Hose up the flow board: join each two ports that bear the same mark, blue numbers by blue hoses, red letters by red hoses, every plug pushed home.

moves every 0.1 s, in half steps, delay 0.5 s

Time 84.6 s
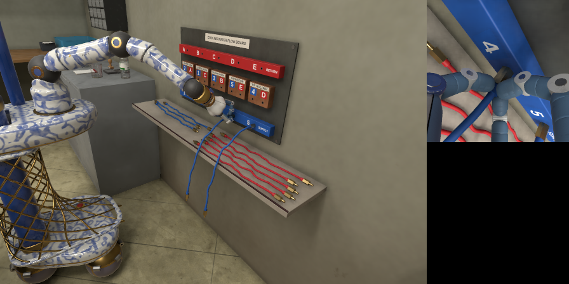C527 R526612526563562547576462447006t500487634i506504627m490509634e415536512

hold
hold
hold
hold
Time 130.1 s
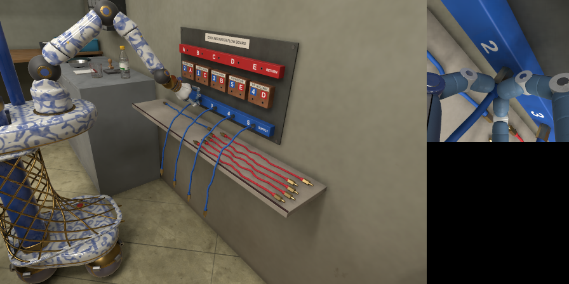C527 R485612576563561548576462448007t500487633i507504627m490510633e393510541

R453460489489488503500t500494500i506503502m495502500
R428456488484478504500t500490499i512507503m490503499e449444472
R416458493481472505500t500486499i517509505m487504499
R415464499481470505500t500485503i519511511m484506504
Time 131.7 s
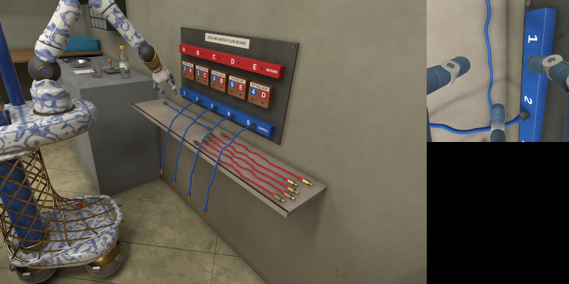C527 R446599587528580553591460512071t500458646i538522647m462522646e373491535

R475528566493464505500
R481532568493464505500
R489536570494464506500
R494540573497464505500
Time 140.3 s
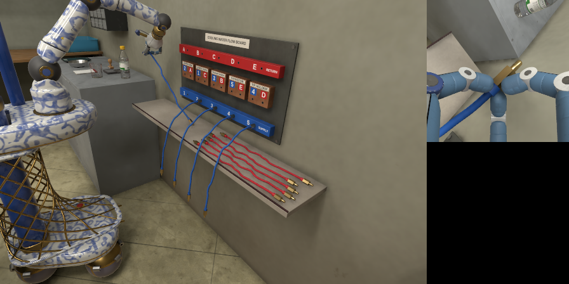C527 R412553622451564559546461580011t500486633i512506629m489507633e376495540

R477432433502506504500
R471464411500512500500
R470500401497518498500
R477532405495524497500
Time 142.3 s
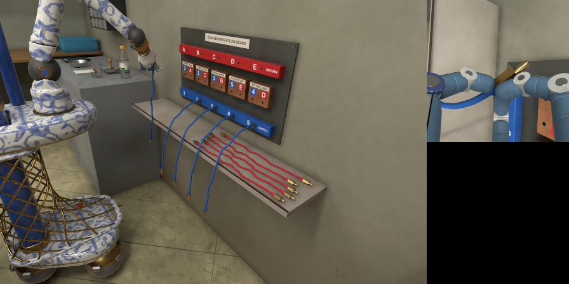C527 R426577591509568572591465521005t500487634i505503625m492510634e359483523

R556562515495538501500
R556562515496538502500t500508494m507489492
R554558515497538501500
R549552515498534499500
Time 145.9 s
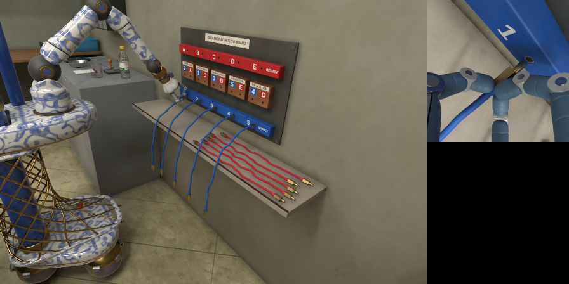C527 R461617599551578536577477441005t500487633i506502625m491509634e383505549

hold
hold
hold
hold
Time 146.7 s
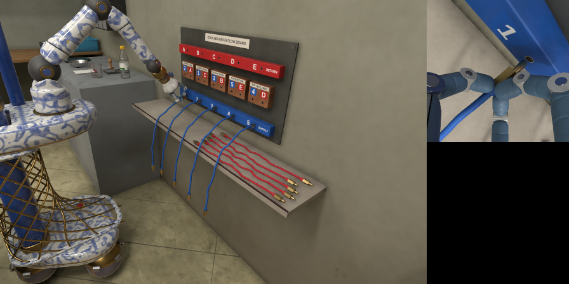C527 R461617599551578536577477441005t500487633i506502625m491509634e383505549

hold
hold
hold
hold
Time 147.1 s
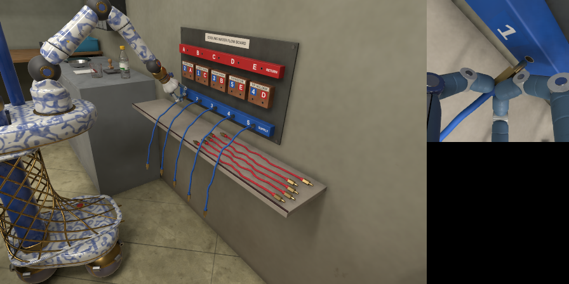C527 R461617599551578536577477441005t500487633i506502625m491509634e383505549

R500496500498496499500
R499494497497492498500
R499494497497492498500
R500496500498492499500
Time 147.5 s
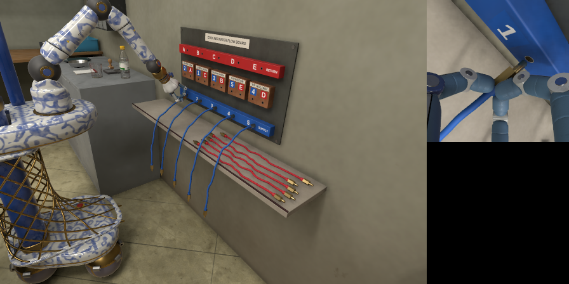C527 R461617599551578536577477441005t500487633i506503625m491509634e383505549

hold
hold
hold
hold
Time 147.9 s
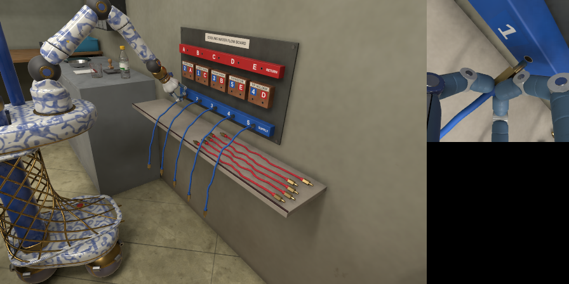C527 R461616598550579536579475444005t500487633i506503625m491509634e384505548

hold
hold
hold
hold
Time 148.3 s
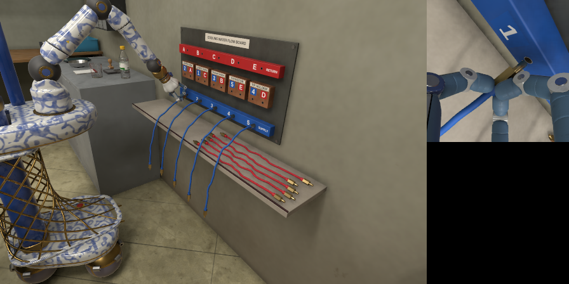C527 R461616599549579538581475447005t500487633i506503625m491509634e385505546

Rt500507495m507489492
hold
hold
R505500503
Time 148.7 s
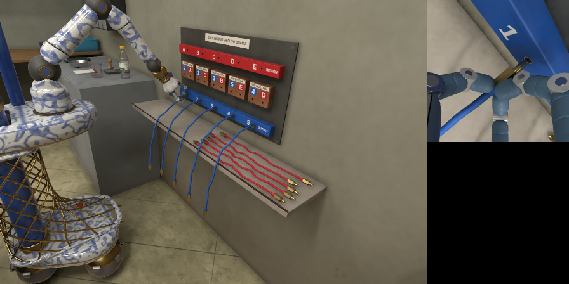C527 R461616599549579538581475447005t500487633i506503625m491509634e385505546

R509500505
R509502505500502500500
R506500506501502498500
R502496504503500495500
R502490501507500492500
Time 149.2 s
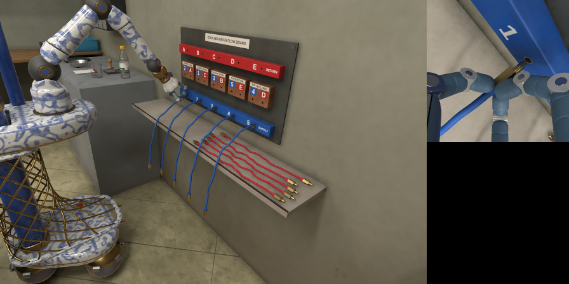C527 R461616599549579538581475446005t500487633i506503625m491509634e385505546

R501484503512500488500e469498537
R501482503514500485500
R502482504513500482500
R505484503512500484500
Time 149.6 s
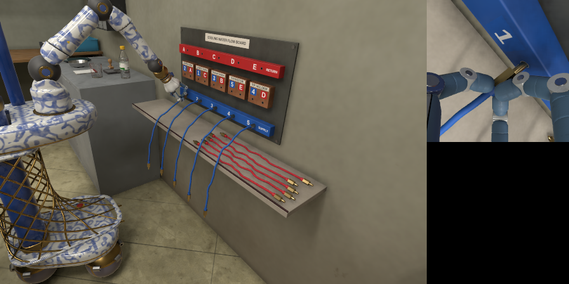C527 R463616600550578538580475446005t500487633i505503624m491509634e385506548

R507486504510502487500t500511494i500500501m512493491
R507490504508502491500
hold
hold
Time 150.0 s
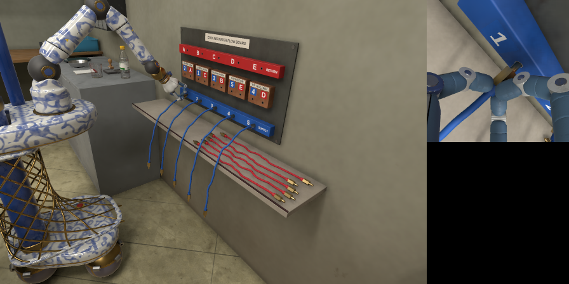C527 R462613600557570544578472444006t500486633i506503626m489507634e378506556

R503496502501500498500
hold
R503498502
Rt500511493i498499499m512491490
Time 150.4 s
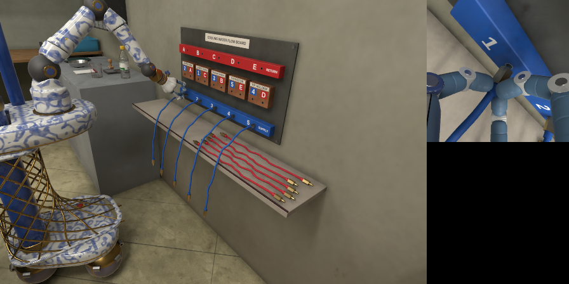C527 R463611600562562547575469442007t500486634i506504627m490508634e376507559

R509498505t500512492i497498499m513490489
R514500508
R516500512
R521498515
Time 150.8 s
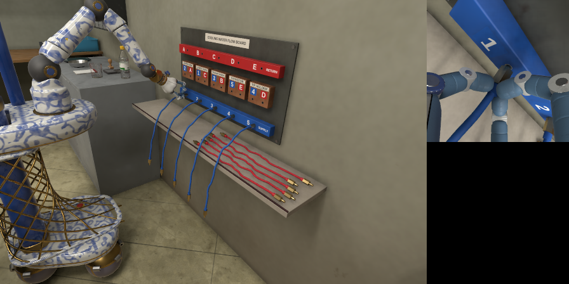C527 R463611600562562547575469442007t500486634i506504627m490508634e376507559

R525496517
R527496521
R527498521
hold
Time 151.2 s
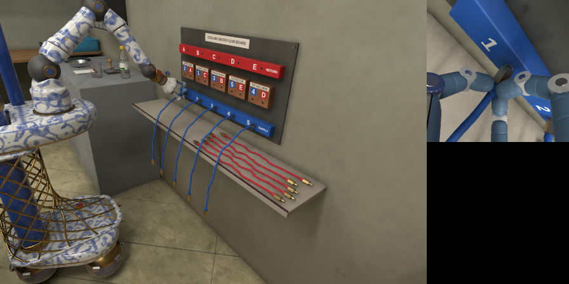C527 R463612600562562547575469442006t500486634i506504626m490508634e377508559

R516500512
R509498508
R503498502
R500498500
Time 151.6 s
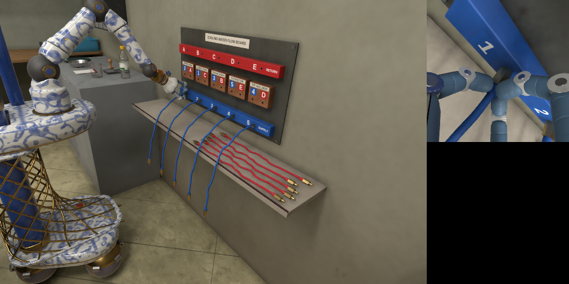C527 R465612601562563547575469442007t500486633i506504626m489508633e378508559

R500500500
R500500500
Rt500512492i497497498m514489488
hold
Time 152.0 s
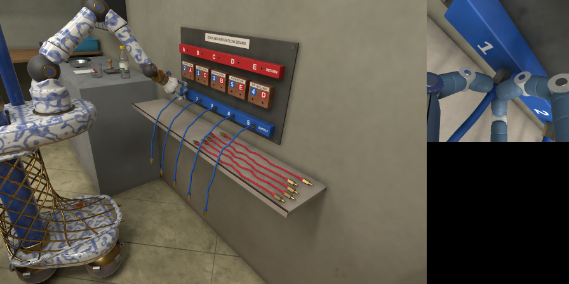C527 R464612601562562548575469442007t500486633i506504626m490508634e377508559

hold
hold
hold
hold
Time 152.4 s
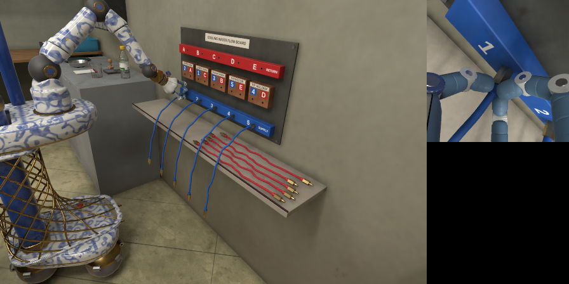C527 R464612601562562548575469442007t500487634i506505627m490509634e377507559

Ri497497499m513489489
Rt500505495i502500502m506493493
R499498497t500495498i509504504m496499497
R498496496t500491499i513506506m491502499
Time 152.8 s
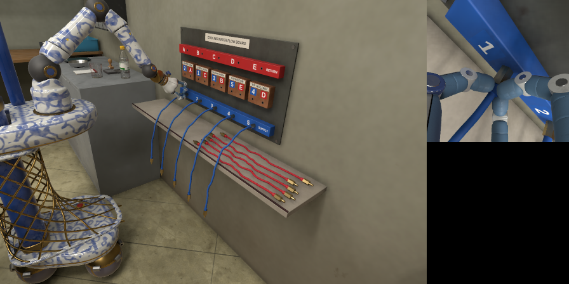C527 R464612601562562548575469442006t500487634i506505627m490509634e377507559

R492484493t500491499i512506504m490503499e486488496
R485470489t500494500m492503500e478476490
R469460477t500498500i503502501m497501500
R458454469
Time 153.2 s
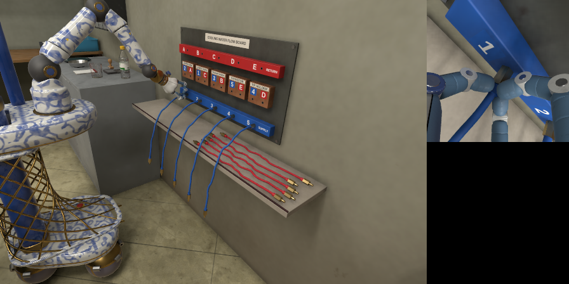C527 R464612601563562548575469442007t500487634i506504627m490509634e377507559

R462462471t500501500
R474474478t500501500
R485488489
R495496497
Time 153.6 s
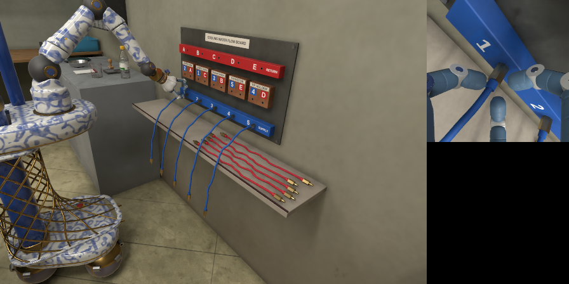C527 R463608599563562548575469442027t500478632i518510632m481511632e375505558

hold
hold
hold
B499496500
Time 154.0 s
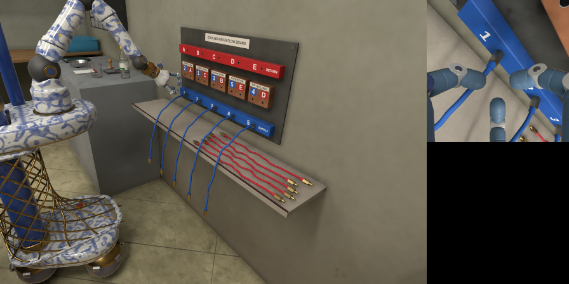C527 R455600593563562548575469442028t500478632i519511633m480511632e367496551

B497489500
B495480500
B493472500
B492465500
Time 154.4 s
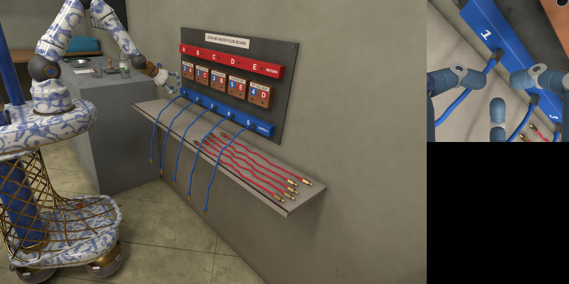C527 R454600593563562548575469442028t500478632i519511633m480511632e367496550

B490460501
R501500498 B489456501
B488453500
B488451500
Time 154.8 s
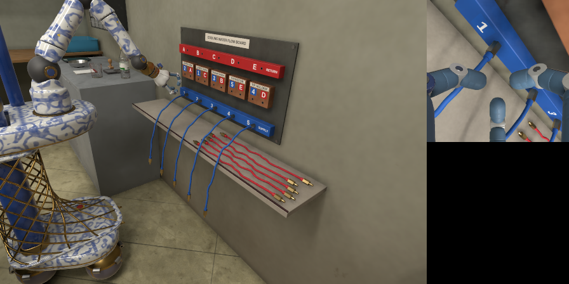C527 R456600589563562547575469442028t500478632i519511633m480511632e369496546

B488451501
B489452501
B489456500
B490461500
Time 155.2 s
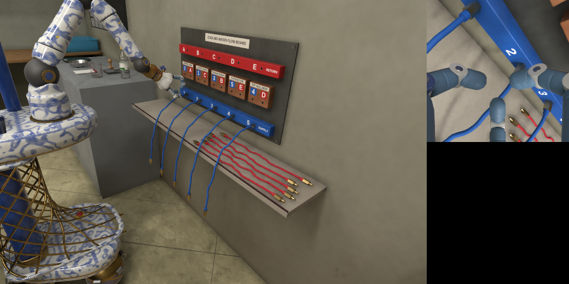C527 R464600571563562548575469442028t500478632i519511633m480511632e379496525

B492467500
B494473500
B495481500
B497489500
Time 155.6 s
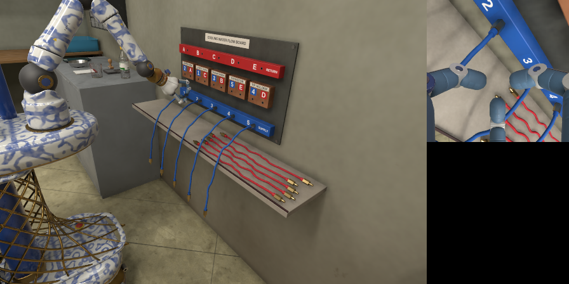C527 R474600551563562548575469442028t500478632i519511633m480511632e388496506

hold
hold
hold
hold
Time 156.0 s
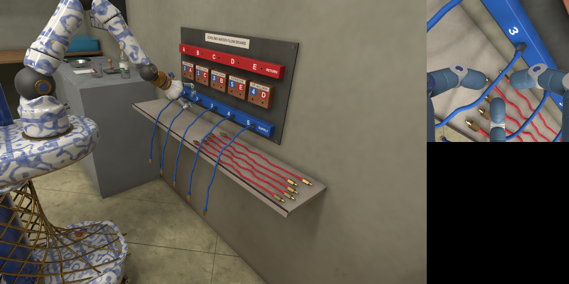C527 R479600539562562548575469442028t500478632i519511633m480511632e392496496

hold
hold
R491500499497494501500t500497500i502501500m498501500
R479502499493488500500t500496500i503502500m497502500
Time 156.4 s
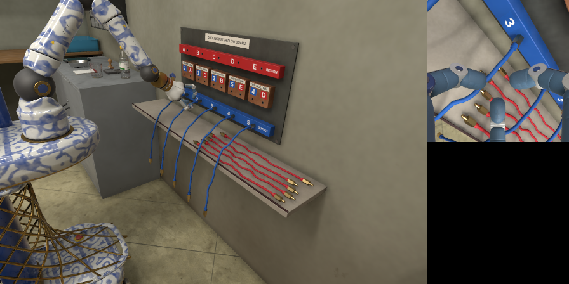C527 R480600536563562548575469442028t500478632i519511633m480511632e393496494

R465504500489480498500
R452504502487472499500
R446506501484470500500
R444506500481468500500
R442506500481466500500
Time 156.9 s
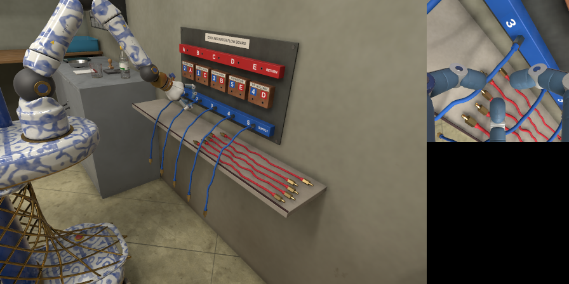C527 R479600536561563549577468445030t500477632i520512633m480511632e393495492

R442506503481466500500
R443508501481466500500
R443510501481466500500
R442514503484466500500
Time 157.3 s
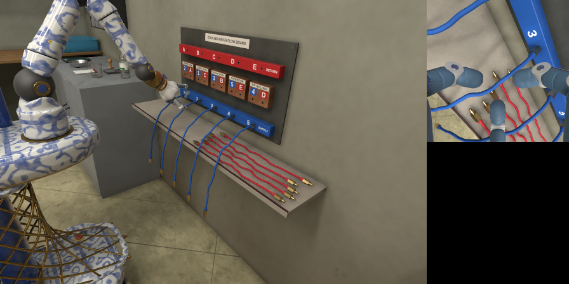C527 R468601537551568553586462465035t500474632i522513633m478513632e391491488

R446518505484466500500
R446524505483466497500e493500508
R446528505484466495500e494504515
R448534506484466495500e499508521
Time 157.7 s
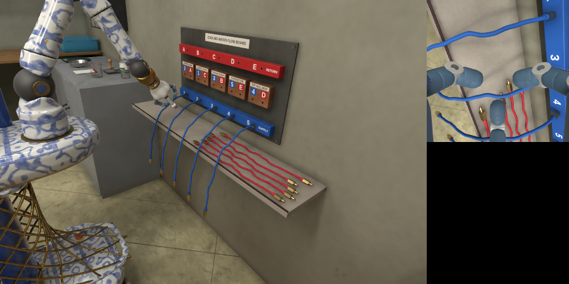C527 R456603537539574554591459490036t500474632i522513633m478513632e389489484

R452542507484466495500e504512525
R453552509488466493500
R454562510489466491500
R461574512491464488500
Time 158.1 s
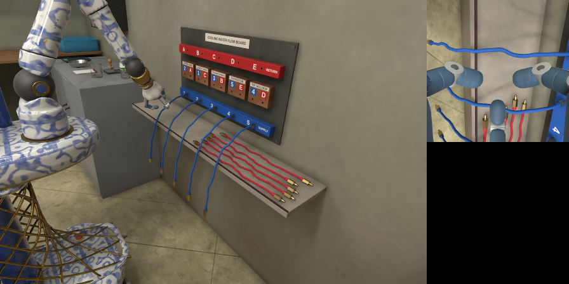C527 R442607538526581553588458523036t500474632i522513633m477513632e387488484

R467586513494464487500
R473598514496468486500e508580600
R477604515500470484500e504598604
R482604515501470482500e501608596
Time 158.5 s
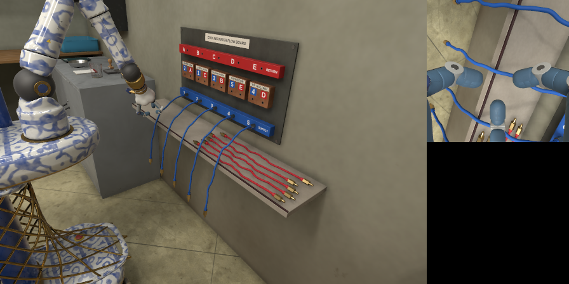C527 R432616539517585550578457546036t500474632i522513633m478513632e387491489

R483604513502472485500e500614583
R482606515502472485500
R481606517503472483500
R482600515502472485500
